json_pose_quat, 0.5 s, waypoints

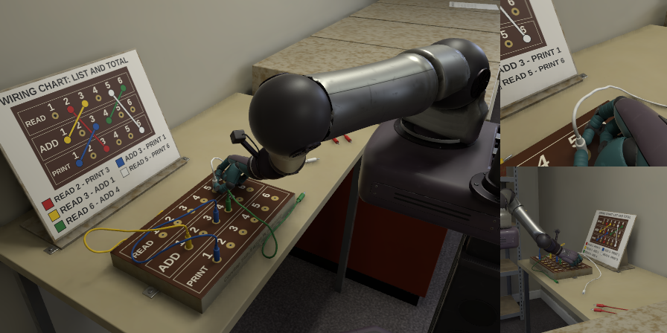R 503 81 48, 53 42 -74, 63 -78 0, 1, tips 20 35 106, 19 57 107, 6 45 62, -10 42 56, -22 41 51. Base. Camera 4 734 612, 44 -73 -52, -85 -52 0
{"arm": {"position": [0.503, 0.081, 0.048], "rotation": [0.120, -0.878, -0.311, -0.342], "gripper": 0.001, "thumb": [0.020, 0.035, 0.106], "index": [0.019, 0.057, 0.107], "middle": [0.006, 0.045, 0.062], "ring": [-0.010, 0.042, 0.056], "little": [-0.022, 0.041, 0.051]}, "base": [0.000, 0.000, 0.000]}

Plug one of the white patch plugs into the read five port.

{"arm": {"position": [0.504, 0.082, 0.052], "rotation": [0.119, -0.879, -0.313, -0.339], "thumb": [0.020, 0.050, 0.098], "index": [0.021, 0.043, 0.098], "ring": [-0.011, 0.043, 0.056], "little": [-0.021, 0.041, 0.051]}}
